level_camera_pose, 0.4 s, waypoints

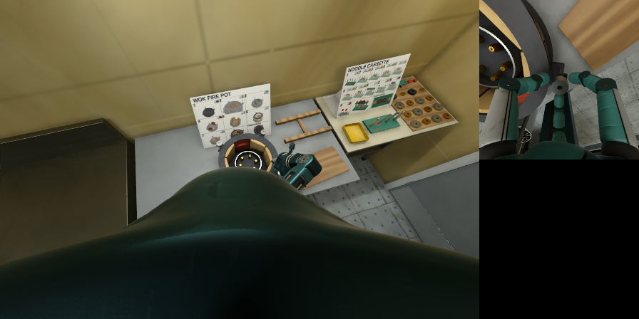R 198 778 277, 1 100 0, 62 -1 -78, 38, tips 0 -27 151, 24 14 152, -24 14 152. Base. Camera 911, 0 91 41, 100 0 0
R550694319501600500562499422038t500500500i500500500m500500500 B500500500

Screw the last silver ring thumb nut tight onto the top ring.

R550694320500600499560499420023t500512501i499500500m510494500
